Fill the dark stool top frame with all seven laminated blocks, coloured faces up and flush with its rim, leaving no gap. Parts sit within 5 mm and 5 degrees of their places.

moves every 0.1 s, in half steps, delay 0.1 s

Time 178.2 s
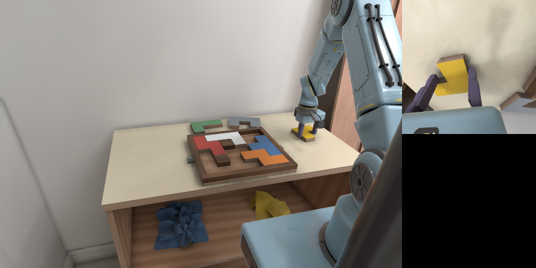C530 R599616457500600500406500465054e590502407

hold
hold
hold
R500498500
R500484500
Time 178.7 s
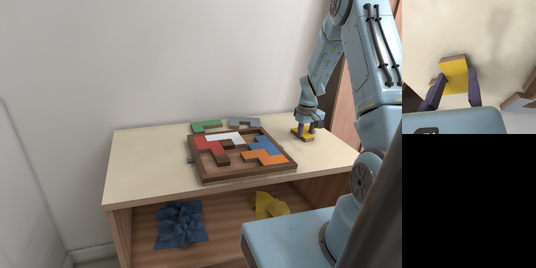C530 R599616457500600500406500465042e590502407

R500468500
R498446499
R489436498
R463444492500502500500
R435464487500504500500
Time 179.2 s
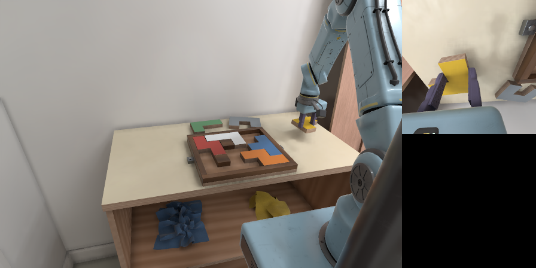C530 R595603456500600501406500466042e588494400

R413484480500504500500
R402496476500506500500e435488485
R394500476500506500500
R394502476500506500500
R395506476500506500500
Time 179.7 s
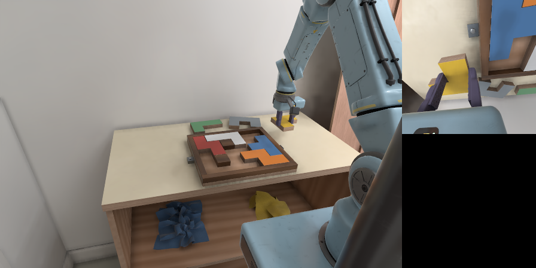C530 R569602450500600501404500471042e571490395

R395512476500506500500
R398518477500504500500
R409520479500504502500
R432516483500504502500
R456510490
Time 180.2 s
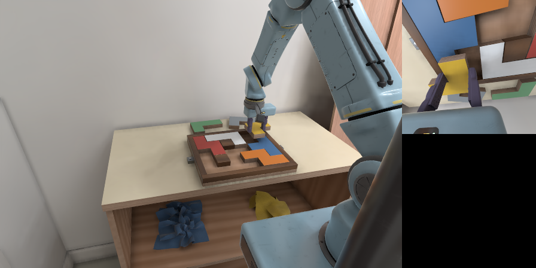C530 R544606444499600501403499475042e556492393

R481504496
hold
hold
hold
R500502500
R502506500500500498500
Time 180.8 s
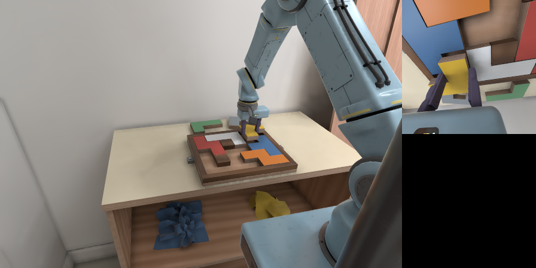C530 R541607444499600501403499475042e555493393

R502510500
R500510500
R500512500
R500514500
R500514500
